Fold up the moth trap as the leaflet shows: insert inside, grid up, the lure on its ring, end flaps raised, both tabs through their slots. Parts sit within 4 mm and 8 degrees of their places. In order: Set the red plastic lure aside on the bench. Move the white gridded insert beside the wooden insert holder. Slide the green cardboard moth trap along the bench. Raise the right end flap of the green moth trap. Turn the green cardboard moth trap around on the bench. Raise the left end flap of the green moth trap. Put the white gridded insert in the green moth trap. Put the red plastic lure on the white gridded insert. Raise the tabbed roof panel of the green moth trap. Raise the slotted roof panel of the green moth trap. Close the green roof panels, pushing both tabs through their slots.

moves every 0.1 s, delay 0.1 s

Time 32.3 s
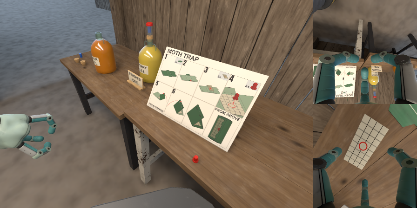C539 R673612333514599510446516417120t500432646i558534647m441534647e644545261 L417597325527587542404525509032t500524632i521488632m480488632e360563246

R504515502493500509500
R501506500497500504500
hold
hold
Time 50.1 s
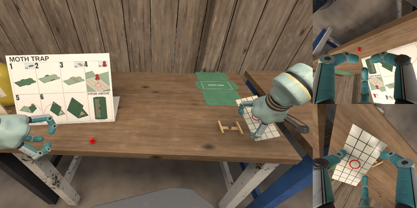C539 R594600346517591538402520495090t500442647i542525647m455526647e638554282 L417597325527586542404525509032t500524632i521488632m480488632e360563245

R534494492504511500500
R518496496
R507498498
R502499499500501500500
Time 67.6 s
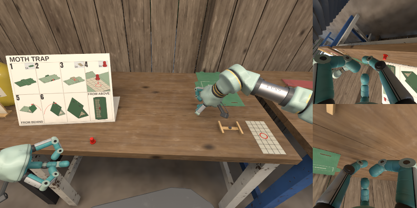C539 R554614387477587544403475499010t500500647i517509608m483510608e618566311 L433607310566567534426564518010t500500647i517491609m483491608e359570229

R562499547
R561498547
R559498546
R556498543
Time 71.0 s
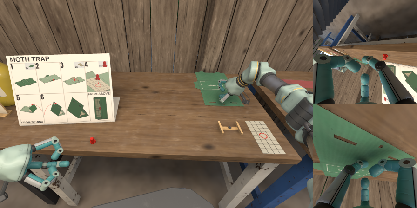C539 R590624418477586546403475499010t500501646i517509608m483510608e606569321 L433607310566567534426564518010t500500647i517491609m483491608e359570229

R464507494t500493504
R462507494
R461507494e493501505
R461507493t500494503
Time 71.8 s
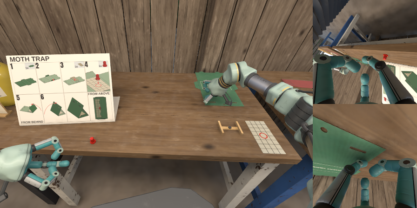C539 R569624415477586546403475499010t500499647i517509608m483510608e605569321 L433607310566567534426564518010t500500647i517491609m483491608e359570229

R461507494
R463505494
R463505493
R463505493
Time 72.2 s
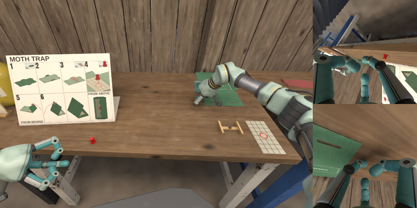C539 R557624414477586546403475499010t500499647i517509608m483510608e602570323 L433607310566567534426564518010t500500647i517491609m483491608e359570229

R464505493
R463505494t500496503
R463505494
R463505492
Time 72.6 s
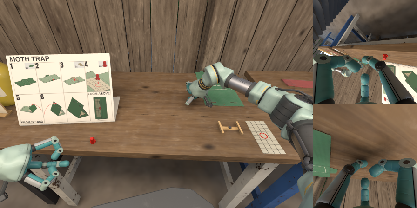C539 R546624412477586545403475499010t500499647i517509608m483510608e597570326 L433607310566567534426564518010t500500647i517491609m483491608e359570229

R467505486
R470505478
R475505472t500496502
R479506468
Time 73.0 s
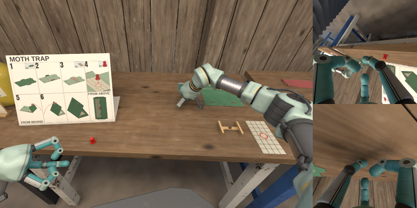C539 R535624408477586546403475499010t500500647i517509608m483510608e594571327 L433607310566567534426564518010t500500647i517491609m483491608e359570229

R482506467
R482505466
R483505466
R483505466
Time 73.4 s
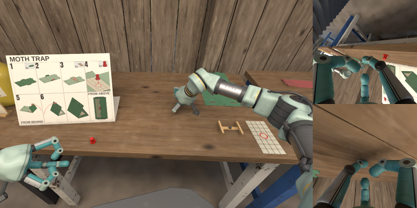C539 R529624398477586546403475499010t500500647i517509608m483510608e596571326 L433607310566567534426564518010t500500647i517491609m483491608e359570229

R483505466
R483505466
R483505466e500500500
R483505466
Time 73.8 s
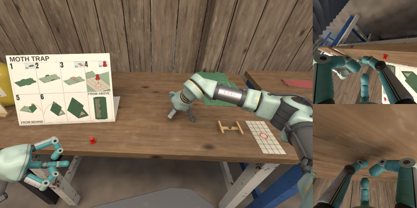C539 R523624388477586546403475499010t500500647i517509608m483510608e597572325 L433607310566567534426564518010t500500647i517491609m483491608e359570229

R483505465
R483505465t500494503
R486504464
R489504463
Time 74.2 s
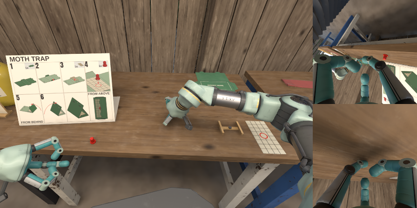C539 R518624378477586546403475499010t500501646i517509608m483510608e597572325 L433607310566567534426564518010t500500647i517491609m483491608e359570229

R493504462
R496505462
R498505462
R499505462
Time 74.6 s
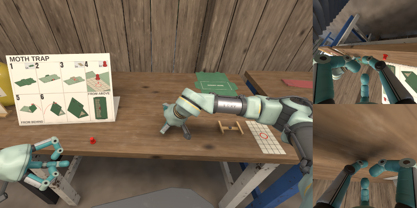C539 R515624367477586546403474498010t500501646i517509608m483510608e598572325 L433607310566567534426564518010t500500647i517491609m483491608e359570229

R500504466t500493503
R501504472e502501499
R501504481e501500500
hold
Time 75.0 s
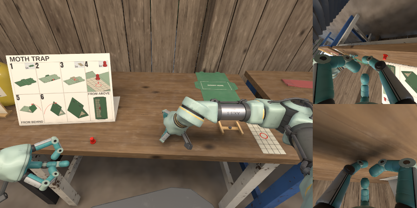C539 R515624357476586546403474498010t500501646i517509608m483510608e599573324 L433607310566567534426564518010t500500647i517491609m483491608e359570229

Rt500493504
Rt500492504
hold
Rt500492505
R502498497
R502486497
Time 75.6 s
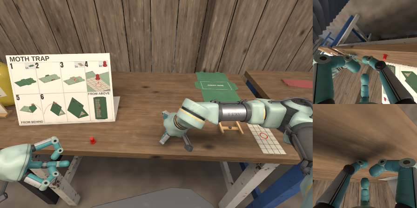C539 R515624356476586545403474498010t500501646i517509608m483510608e599572324 L433607310566567534426564518010t500500647i517491609m483491608e359570229

R507476501
R515468510
R529472521t500504498
R543481533t500506496e531486482
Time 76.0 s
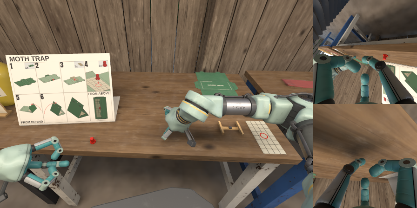C539 R517617357477587545403475499014t500493651i517509608m483510608e600569324 L433607310566567534426564518010t500500647i517491609m483491608e359570229

R554491541t500506496e535491477
R560496546e535493475
R561498547
R562498547
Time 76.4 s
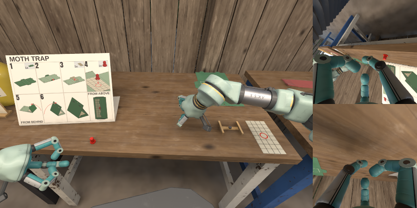C539 R534614371477587544403475499010t500500646i517509608m483510608e611565317 L433607310566567534426564518010t500500647i517491609m483491608e359570229

R562498547
R562498547
R561499547
R561498548
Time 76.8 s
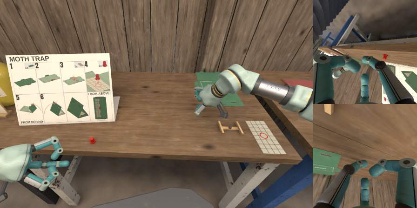C539 R551614385477587544403475499010t500500646i517509608m483510608e618564312 L433607310566567534426564518010t500500647i517491609m483491608e359570229

R561498548
R561498548501499500500
R560498546
R558498544
